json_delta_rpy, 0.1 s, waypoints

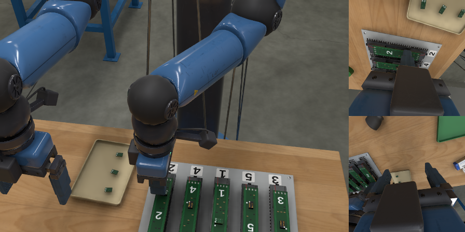R 613 -177 991, 0 0 -100, 0 -100 0, 94. L 517 8 914, 0 0 -100, -100 -5 0, 0. Camera 931 129 1519, -70 -15 -70, -20 98 -1

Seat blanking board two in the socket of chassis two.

{"right": {"position": {"x": -0.2, "y": -0.1, "z": -0.1}}, "left": {"position": {"x": 0.3, "y": -0.3, "z": -13.3}}}
